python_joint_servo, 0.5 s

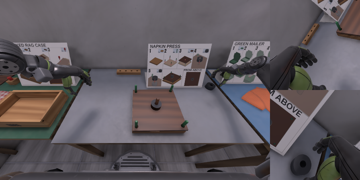R joints 73 63 -63 48 89 -59 -21, 578 -578 74, 0 1 -100, 100 2 0, 70, tips 15 4 125, 24 90 126, 7 90 125, -10 40 66, -21 39 60. L joints 109 79 -87 131 92 -70 25, 381 241 204, 0 0 -100, -87 50 -1, 60, tips 15 -10 124, 21 -84 126, 4 -84 126, -13 -85 122, -27 -87 109. Torso joints 331. Base. Head 0 48. Camera 101 -1 502, 67 0 -74, 0 -100 0
right.servo_j([1.277, 1.096, -1.098, 0.843, 1.556, -1.023, -0.361])
right.gripper.move(0.070)
right.move_thumb(0.015, 0.004, 0.125)
right.move_index(0.024, 0.090, 0.126)
right.move_middle(0.007, 0.090, 0.125)
right.move_ring(-0.010, 0.040, 0.066)
right.move_little(-0.021, 0.039, 0.060)
left.servo_j([1.910, 1.377, -1.514, 2.288, 1.610, -1.222, 0.444])
left.gripper.move(0.060)
left.move_thumb(0.015, -0.010, 0.124)
left.move_index(0.021, -0.084, 0.126)
left.move_middle(0.004, -0.084, 0.126)
left.move_ring(-0.013, -0.085, 0.122)
left.move_little(-0.027, -0.087, 0.109)
torso.move(0.331)
base.move(0.000, 0.000, 0.000)
head.move(0.002, 0.836)

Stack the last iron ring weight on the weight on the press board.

right.servo_j([1.287, 1.061, -1.095, 0.773, 1.544, -1.013, -0.378])
right.gripper.move(0.071)
right.move_middle(0.006, 0.089, 0.125)
